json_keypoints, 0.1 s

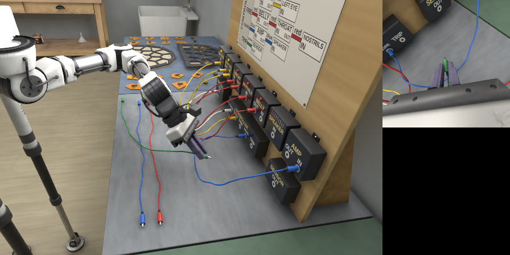R 732 -172 82, 55 -33 -77, -51 -86 0, 12. Base. Camera 574 -711 574, 18 79 -58, 98 -19 5
{"arm": {"points": [665.2, -132.3, 173.8, 739.6, -158.3, 81.9, 723.4, -185.4, 82.0]}, "base": [0.0, 0.0, 0.000]}

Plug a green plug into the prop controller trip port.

{"arm": {"points": [697.2, -125.6, 168.8, 772.8, -144.2, 76.9, 765.4, -163.2, 76.9]}, "base": [0.2, 0.0, 0.000]}
